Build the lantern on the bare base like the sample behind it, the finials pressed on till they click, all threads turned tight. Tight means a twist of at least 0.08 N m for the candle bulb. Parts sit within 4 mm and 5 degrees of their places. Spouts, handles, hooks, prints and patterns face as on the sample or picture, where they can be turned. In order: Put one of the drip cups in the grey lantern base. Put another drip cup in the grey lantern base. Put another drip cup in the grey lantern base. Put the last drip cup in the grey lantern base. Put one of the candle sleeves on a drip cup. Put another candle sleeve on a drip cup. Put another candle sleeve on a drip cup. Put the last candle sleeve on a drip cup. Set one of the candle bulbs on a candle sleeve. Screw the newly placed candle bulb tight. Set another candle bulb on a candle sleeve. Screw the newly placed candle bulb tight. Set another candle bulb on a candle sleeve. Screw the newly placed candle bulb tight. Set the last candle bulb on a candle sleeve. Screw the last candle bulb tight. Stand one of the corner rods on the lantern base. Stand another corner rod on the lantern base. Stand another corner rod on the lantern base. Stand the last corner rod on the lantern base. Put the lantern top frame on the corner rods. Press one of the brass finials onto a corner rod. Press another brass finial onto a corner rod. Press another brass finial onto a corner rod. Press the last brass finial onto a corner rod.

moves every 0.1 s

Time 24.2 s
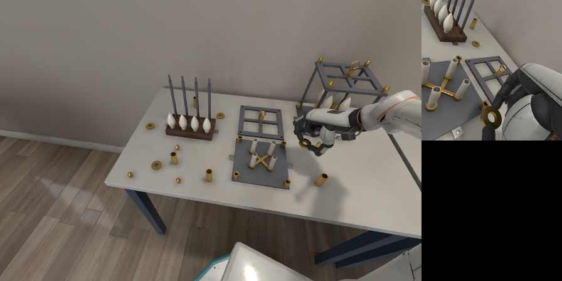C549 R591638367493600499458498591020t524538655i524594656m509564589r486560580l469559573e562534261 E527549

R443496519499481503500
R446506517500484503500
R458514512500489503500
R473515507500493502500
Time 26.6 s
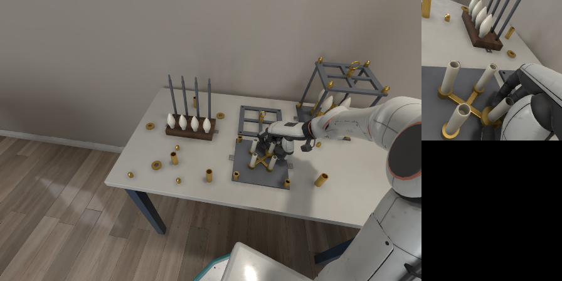C549 R566663375489599495436497577020t524538655i524594656m509564589r486561580l469559573e566540279 E527549

R500500499
hold
hold
R500499499t500504499i501496499
R500496499t500500501i500499500
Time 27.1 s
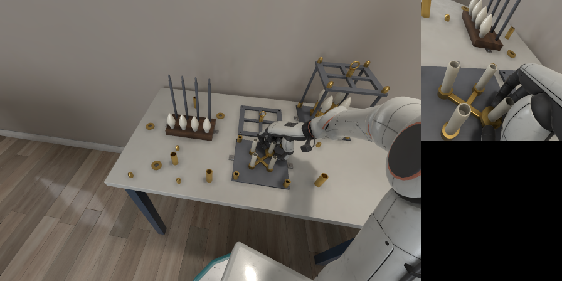C549 R566663375489599495436497577020t524538654i524594657m509564589r486561580l469559573e566540279 E527549

R500485499t500499500i500501500
R500471499t500498500i500502500
R500458499t500498499i500502499
R498454501t499494502i499506501m500499505r500499502l500499502
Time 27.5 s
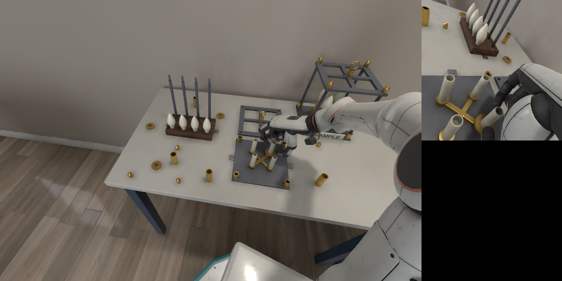C549 R566652375489599495436497577023t524536655i524596657m509564589r486561580l469559573e563537274 E527549

R490457513i499506502m500498510r500499505l500499505
R479465527m500497511r500498505l500498506
R470481540500503499500t500499500m499500509r500497509l500499504
R465495547501506499500m499500506r500498507l501497505
